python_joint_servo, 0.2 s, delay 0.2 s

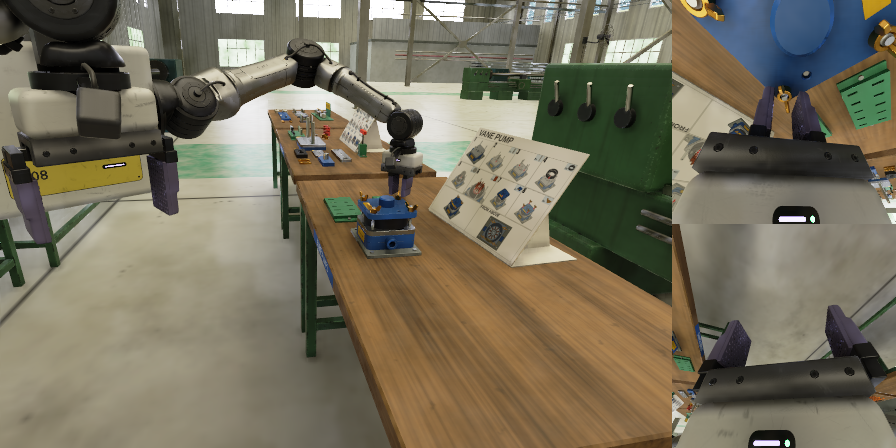R joints 105 26 -88 94 -76 98 -110, 519 -77 1130, 0 0 -100, 0 -100 0, 94. L joints 35 111 -62 96 105 -64 -93, 270 695 948, 0 1 -100, -98 -18 0, 25. Torso joints 305. Camera 911 -175 1256, -66 66 -36, 70 72 2
right.servo_j([1.827, 0.449, -1.530, 1.646, -1.328, 1.703, -1.924])
right.gripper.move(0.094)
left.servo_j([0.606, 1.930, -1.089, 1.679, 1.835, -1.110, -1.620])
left.gripper.move(0.025)
torso.move(0.305)

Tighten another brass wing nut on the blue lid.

left.servo_j([0.603, 1.942, -1.068, 1.681, 1.850, -1.127, -1.508])
left.gripper.move(0.021)
